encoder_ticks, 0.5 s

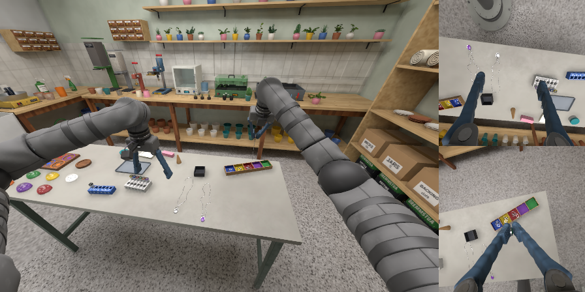R joints 81 1 -45 56 84 -124 -101, 742 -36 274, 38 5 -92, 2 -100 -5, 3. L joints 89 66 -78 110 137 -125 87, 475 360 210, 0 0 -100, 0 100 0, 124. Camera 107 17 625, 81 16 -56, 19 -98 0
2967,2063,1534,2686,3007,638,903,3,3058,2800,1159,3295,3604,629,3043,124

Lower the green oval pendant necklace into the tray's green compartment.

3013,2097,1534,2504,2882,890,428,0,3058,2799,1158,3295,3605,629,3043,124
